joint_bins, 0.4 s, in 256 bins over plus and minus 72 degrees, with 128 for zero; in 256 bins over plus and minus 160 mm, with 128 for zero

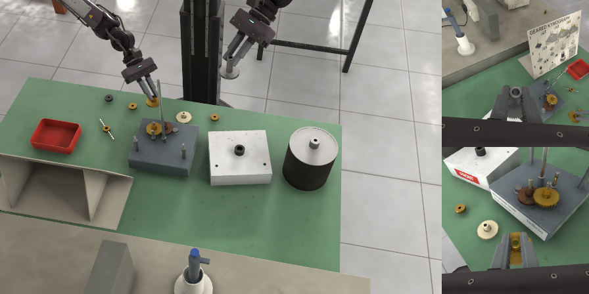R joints 54 61 -123 121 21 -21 -131, 343 -79 862, 49 59 -64, 77 -64 0, 13. L joints 94 87 -75 135 -54 1 -73, 480 200 1209, 62 -45 -64, -59 -81 0, 17. Torso joints 817. Base. Camera 1376 309 2025, -59 -8 -80, -18 98 4

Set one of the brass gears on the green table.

109 121 130 113 143 135 120 0 128 128 128 128 128 128 128 0 128 128 128 128
